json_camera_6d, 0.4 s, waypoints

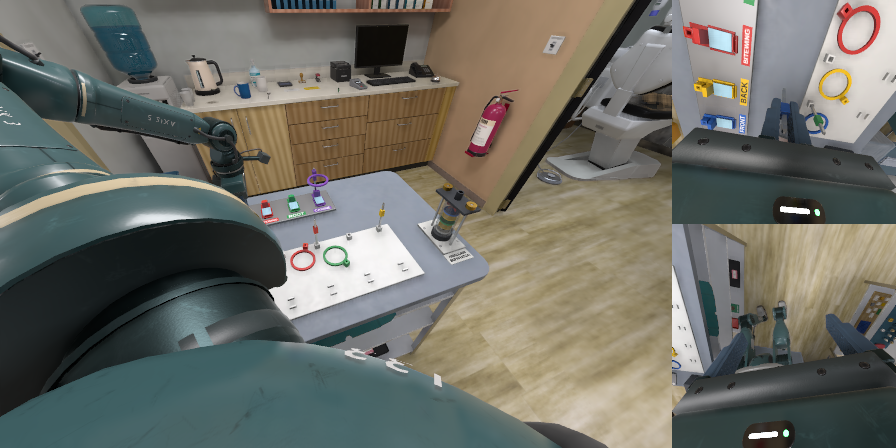R 388 150 113, 0 72 69, 69 50 -52, 110. L -249 -38 616, 1 72 69, 34 64 -68, 12. Base. Head 46 44. Camera 545, 0 -72 -69
{"right": {"position": [0.388, 0.150, 0.113], "rotation": [0.725, -0.478, 0.496, 0.689, 0.504, -0.521], "gripper": 0.110}, "left": {"position": [-0.249, -0.038, 0.616], "rotation": [0.940, -0.243, 0.241, 0.342, 0.644, -0.684], "gripper": 0.012}, "base": [0.000, 0.000, 0.000], "head": [0.811, 0.767]}

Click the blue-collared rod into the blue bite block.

{"right": {"position": [0.388, 0.150, 0.113], "rotation": [0.725, -0.478, 0.496, 0.689, 0.503, -0.522], "gripper": 0.110}, "left": {"position": [-0.390, -0.107, 0.664], "rotation": [0.942, -0.230, 0.244, 0.335, 0.648, -0.684], "gripper": 0.000}, "base": [0.000, 0.000, 0.000], "head": [0.811, 0.767]}
